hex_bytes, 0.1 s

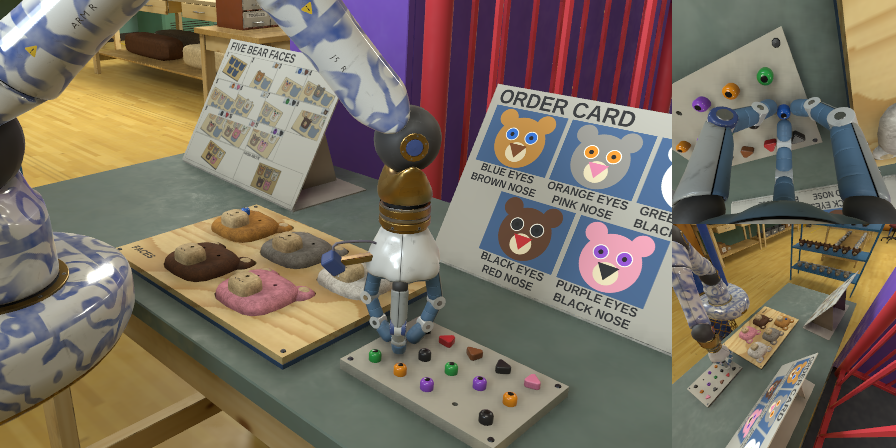R 82 459 747, 1 100 0, 16 0 99, 18, tips 0 -17 146, 15 8 146, -15 9 146. Base. Camera 488, 0 38 92, 100 0 0

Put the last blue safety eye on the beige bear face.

800800800800800800E3D8008187FC7E77F07FF81A7F77FE800800800
